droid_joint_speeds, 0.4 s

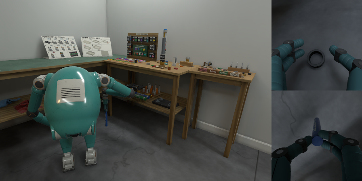R joints 41 66 -20 131 50 -91 66, 397 -278 276, -1 0 -100, 98 -17 -1, 12, tips 0 -16 145, 12 11 145, -12 15 146. L joints 54 37 -63 70 -90 -21 -153, 489 83 60, 65 -53 -54, -71 -69 -18, 50, tips 0 34 146, 12 -33 147, -12 -33 147. Torso joints 22. Base. Camera -1237 -122 1074, 91 -28 -32, -28 -96 3

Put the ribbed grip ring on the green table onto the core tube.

[0.00, 0.00, 0.00, 0.00, 0.00, 0.00, 0.00, 1.00, 0.000, 0.000, 0.000, 0.000, 0.000, 0.000, 0.000, 0.000, 0.000, 0.07, -0.05, -0.09, -0.18, -0.15, -0.05, 0.22, 0.55, 0.000, 0.009, 0.000, 0.000, -0.010, 0.000, 0.000, -0.009, 0.000, 0.000, 0.000, 0.000, 0.000]
